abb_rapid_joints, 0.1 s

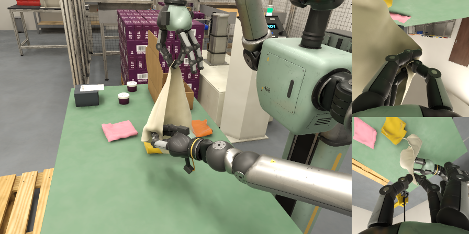R joints 153 -7 -131 69 -72 73 18, 520 13 380, 4 4 -100, -73 68 0, 0, tips 0 -3 144, 23 78 145, 0 9 149, -23 78 145. L joints 82 62 -101 124 4 -6 -12, 570 40 158, 54 -82 -19, 84 55 -1, 0, tips 0 1 143, 23 14 139, 0 -11 150, -23 6 144. Torso joints 653. Base. Camera 708 689 587, -26 -84 -48, -96 27 4
T_ROB_R: MoveAbsJ [153.0,-7.0,-131.1,68.7,-72.1,73.3,17.9], vmax, fine, tool0;
T_ROB_R: g_MoveTo 0.0;
T_ROB_R: Set_thumb [0.0,-2.7,143.9];
T_ROB_R: Set_index [23.0,77.6,145.1];
T_ROB_R: Set_middle [0.0,9.1,149.1];
T_ROB_R: Set_ring [-23.0,77.6,145.3];
T_ROB_L: MoveAbsJ [81.7,62.1,-100.9,123.5,3.5,-5.6,-12.3], vmax, fine, tool0;
T_ROB_L: g_MoveTo 0.0;
T_ROB_L: Set_thumb [0.0,0.9,142.7];
T_ROB_L: Set_index [23.0,13.6,139.4];
T_ROB_L: Set_middle [0.0,-10.8,149.5];
T_ROB_L: Set_ring [-23.0,5.9,143.9];
Set_torso [653.4];
Set_base [0.0,0.0,0.0];

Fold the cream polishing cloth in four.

T_ROB_R: MoveAbsJ [153.1,-7.1,-131.2,68.6,-72.2,73.5,17.8], vmax, fine, tool0;
T_ROB_R: Set_thumb [0.0,22.7,127.6];
T_ROB_R: Set_index [23.0,78.0,145.5];
T_ROB_R: Set_middle [0.0,-36.0,115.0];
T_ROB_R: Set_ring [-23.0,77.3,145.4];
T_ROB_L: MoveAbsJ [81.6,62.1,-100.9,123.6,3.6,-5.6,-12.3], vmax, fine, tool0;
T_ROB_L: Set_thumb [0.0,-20.1,128.0];
T_ROB_L: Set_index [23.0,14.4,139.3];
T_ROB_L: Set_middle [0.0,13.2,138.7];
T_ROB_L: Set_ring [-23.0,14.9,138.7];
Set_base [0.1,0.0,0.0];
